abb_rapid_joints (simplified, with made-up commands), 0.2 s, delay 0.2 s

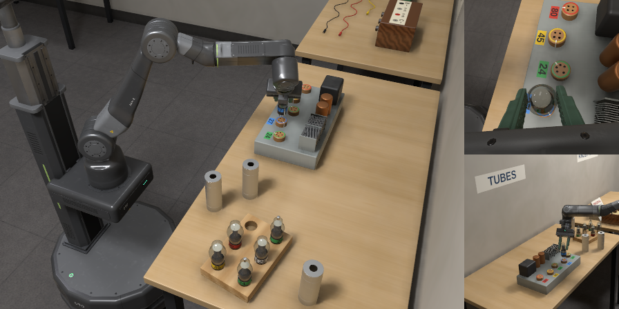R joints -25 41 48 37 84 -82, 601 337 166, -16 58 -80, 97 25 0, 37. Torso joints 296. Base. Camera 939 -892 1029, -30 69 -66, 92 39 -1
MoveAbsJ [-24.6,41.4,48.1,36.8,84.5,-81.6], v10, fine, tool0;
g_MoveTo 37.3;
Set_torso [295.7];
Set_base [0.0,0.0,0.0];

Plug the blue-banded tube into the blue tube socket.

MoveAbsJ [-24.6,41.2,48.7,36.5,83.8,-82.0], v20, fine, tool0;
g_MoveTo 27.9;
Set_base [0.1,-0.1,0.0];
